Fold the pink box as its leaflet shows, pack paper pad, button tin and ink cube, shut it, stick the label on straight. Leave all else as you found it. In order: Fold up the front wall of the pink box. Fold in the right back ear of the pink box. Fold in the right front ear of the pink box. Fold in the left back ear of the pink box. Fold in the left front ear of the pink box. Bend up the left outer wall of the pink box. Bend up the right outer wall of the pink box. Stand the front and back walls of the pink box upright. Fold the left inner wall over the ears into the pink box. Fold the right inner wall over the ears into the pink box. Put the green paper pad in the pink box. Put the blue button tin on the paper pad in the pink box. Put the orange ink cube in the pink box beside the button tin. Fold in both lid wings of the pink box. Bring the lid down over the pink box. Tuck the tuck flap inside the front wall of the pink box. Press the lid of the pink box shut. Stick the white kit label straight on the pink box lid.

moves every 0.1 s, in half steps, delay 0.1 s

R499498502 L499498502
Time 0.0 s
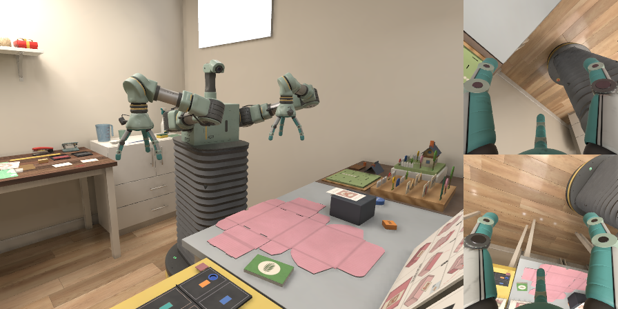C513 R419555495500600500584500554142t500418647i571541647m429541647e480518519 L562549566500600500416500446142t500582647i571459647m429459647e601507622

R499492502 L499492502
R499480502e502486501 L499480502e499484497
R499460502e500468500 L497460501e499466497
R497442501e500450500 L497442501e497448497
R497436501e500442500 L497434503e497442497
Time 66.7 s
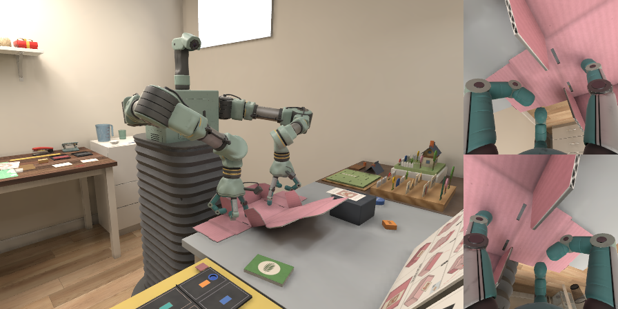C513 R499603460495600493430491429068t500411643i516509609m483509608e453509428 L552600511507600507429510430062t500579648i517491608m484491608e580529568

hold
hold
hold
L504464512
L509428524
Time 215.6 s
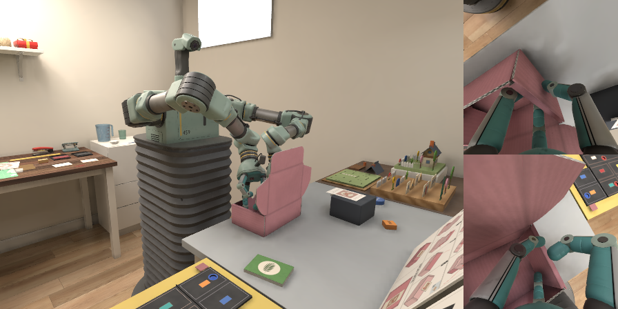C513 R519585450508575435402519511054t500500646i517510608m423538640e475500446 L549599493517597482570500571005t500510644i503491645m493491642e577533561

R493502491493548485500m503505499
R493502491492544487500m503505499
R494502494495534490500m503505499
Rm504505499
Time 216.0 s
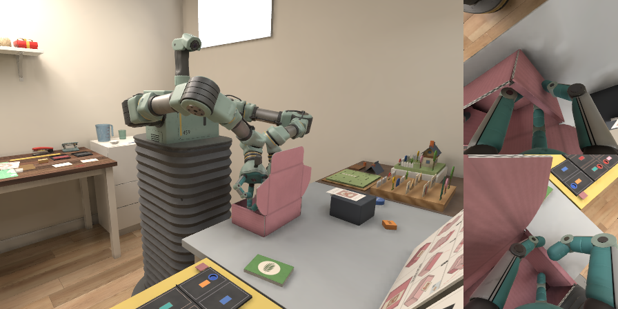C513 R518586448497573431410528534055t500500646i517510608m426545639e478502448 L549599493517597482570500571005t500510644i503491645m493491642e577533561

Rm505504499
R498498499498502499500m506504499
Rm506504500
Rm506504499
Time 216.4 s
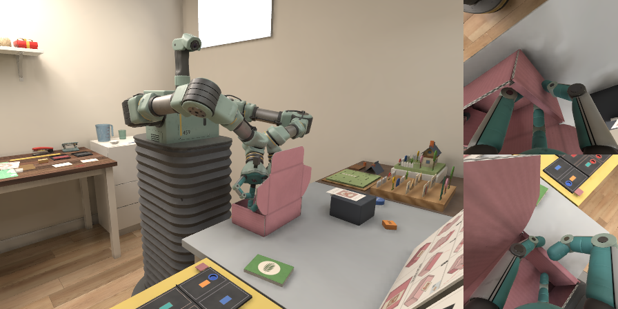C513 R518586448494572431413530539053t500500646i517510608m431550638e479504449 L549599493517597482570500571005t500510644i503491645m493491642e577533561

R500498500m506504499
R500498500m506504499
Rm505504499
hold
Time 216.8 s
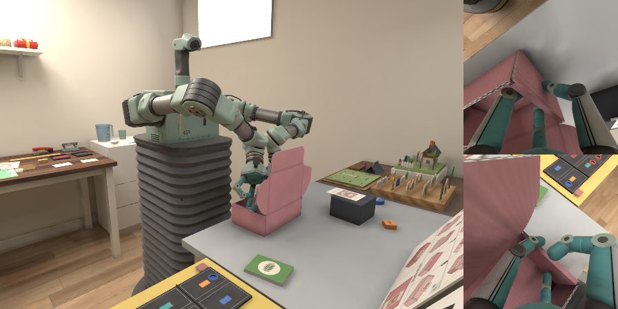C513 R518586448494572431413530539052t500500646i517510608m437553637e479503449 L549599493517597482570500571005t500510644i503491645m493491642e577533561

hold
R499504497505490493500
R498510493512478485500
R497516490515468480500
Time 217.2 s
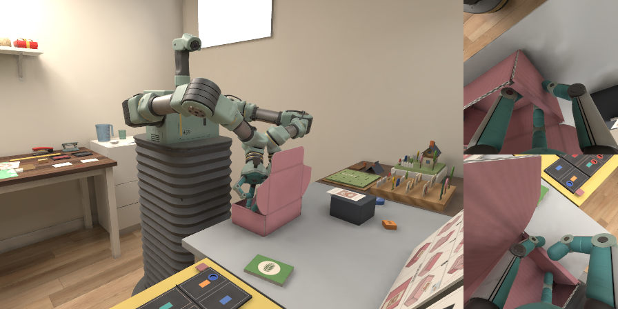C513 R518586448497573432413531537052t500500646i517510608m439555637e479503449 L549599493517597482570500571005t500510644i503491645m493491642e577533561

R497518490517464481500
R498516493511460491500
R498514495504456501500
R497512497497454509500
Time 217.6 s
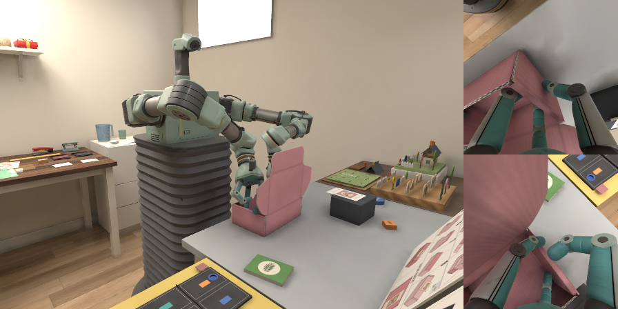C513 R519588447517578440409536522053t500501646i517510608m435552638e468505439 L549599493517597482570500571005t500510644i503491645m493491642e577533561

R497514497490452516500m506504499
R495516496487452519500m508508498
R494516498484450522500m509509499
R494518498481450523500
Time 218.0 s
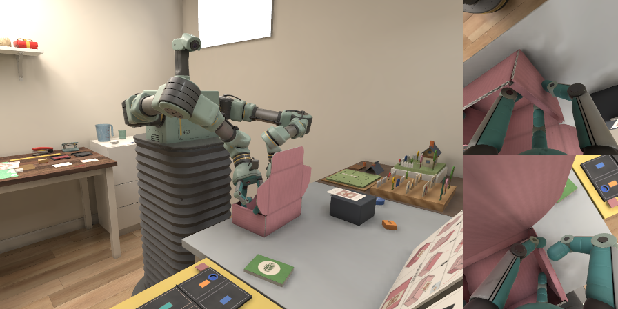C513 R519588447524579443405532504054t500502645i517510608m429544638e466503437 L549599493517597482570500571005t500510644i503491645m493491642e577533561

R492518499479448524500
R492516499479448523500
R489516500482450521500
R487516500485460518500
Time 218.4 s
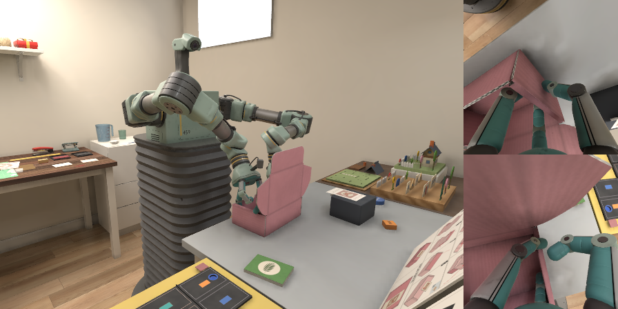C513 R520588448531577444405522477057t500506643i517510608m425538638e466500438 L549599493517597482570501571005t500510644i503491645m493491642e577533561

hold
hold
hold
hold
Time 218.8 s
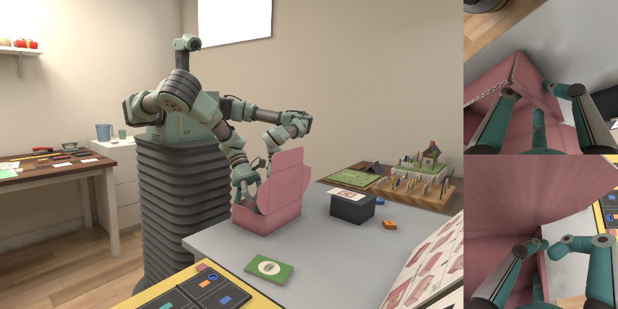C513 R521588448533577445406520471058t500507642i517510608m424535638e466499438 L549599493517597482571501571005t500510644i503491645m493491642e577533561

R487510495492502506500
R487502495492518506500
R490496499494532504500
R492488499497538501500
R492480499508536496500
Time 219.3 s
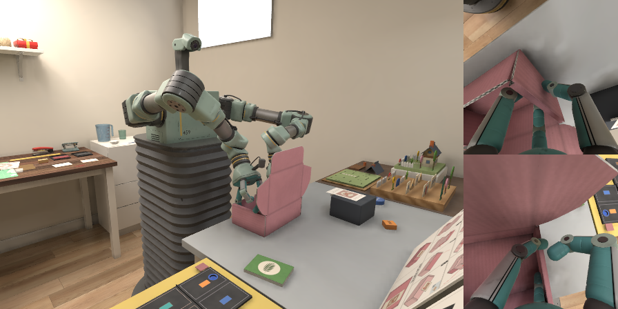C513 R520588448528576441404520480056t500505643i517510608m427538639e468500440 L549599493517597482570500571005t500510644i503491645m493491642e577533561

R490476499518534491500t499495503m511514499
R488474498532530488500t499496502m510510499
R487474500544528488500t498499501m509506500
R489474502555526487500t500499500m505506499
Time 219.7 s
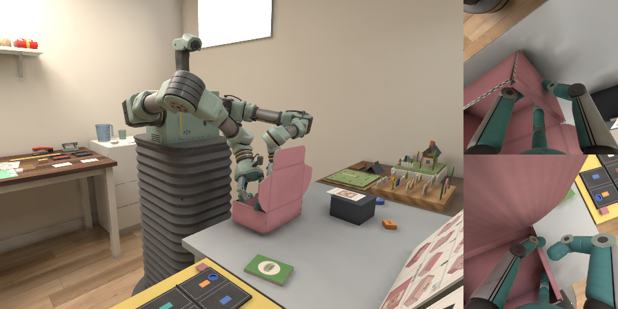C513 R519585448519580443403525502052t500501646i517510608m435550638e467500439 L549599493517597482570501571005t500510644i503491644m493491642e578533561

R490474503559528489500
R492478506558536491500
R490484509553546495500
R490488511543556498500
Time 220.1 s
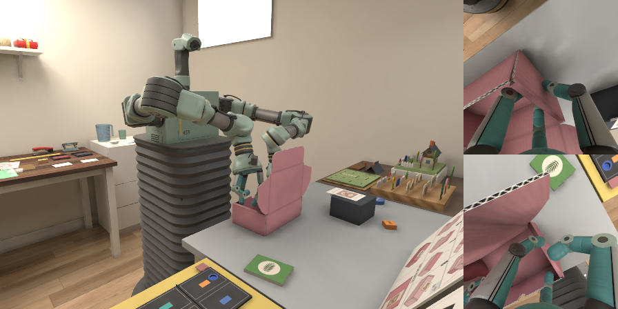C513 R517582449518592465407528526051t500500646i517510608m440555638e454504430 L549599493517597482570500571005t500510644i503491645m493491642e578533561

R489494513535562502500
R490496511530566504500
R489500513528568505500
R490500511525570507500
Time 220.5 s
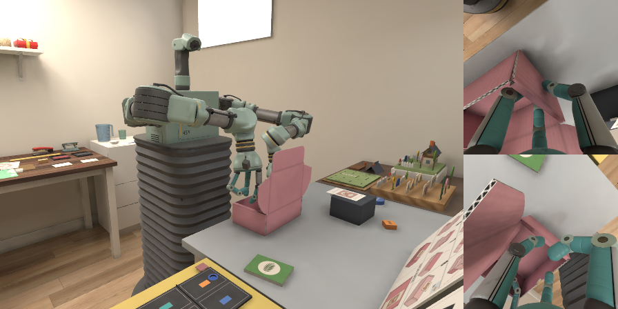C513 R516581451510598482421519558051t500500646i517510608m440555637e451508427 L549599493518597482570500571005t500510644i503491644m493491642e578533561

R488502511525570509500
R490502511525570509500
R490502511523566508500
R491502507517548506500
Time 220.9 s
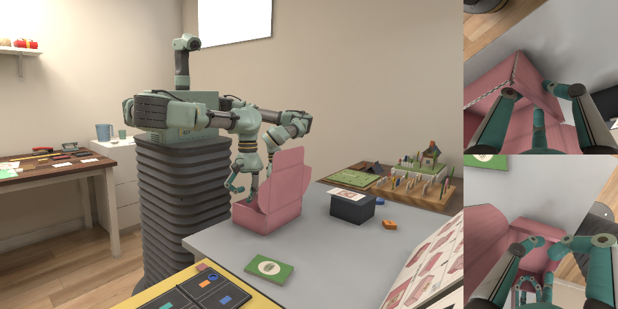C513 R514581453502600493448507585051t500500646i517510608m440555637e450513427 L549599493517597482570500571005t500510644i503491645m493491642e578533561

R494500504509528503500
hold
hold
hold
